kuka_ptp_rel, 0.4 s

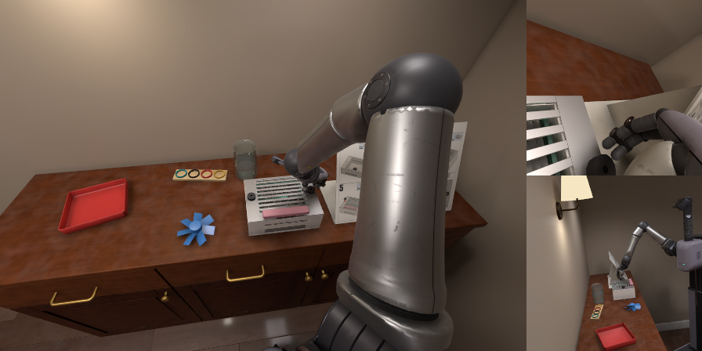R joints 148 30 -15 112 90 44 -47, 413 -425 961, 1 -1 -100, 6 -100 1, 35, tips 13 16 104, 20 63 106, 5 63 105, -9 35 52. Torso joints 812. Base. Head -33 46. Camera 118 -46 1486, 58 -38 -72, -55 -83 0

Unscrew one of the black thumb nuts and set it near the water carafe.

PTP_REL {A1 -12.26, A2 2.16, A3 7.91, A4 -22.67, A5 30.38, A6 24.36, A7 14.56}
GRIP(34.8)
SET_index({index_x 0.0, index_y -1.0, index_z -1.0})
SET_middle({middle_x 1.0, middle_y 0.0, middle_z 0.0})
SET_ring({ring_x 0.0, ring_y -0.4, ring_z 1.1})
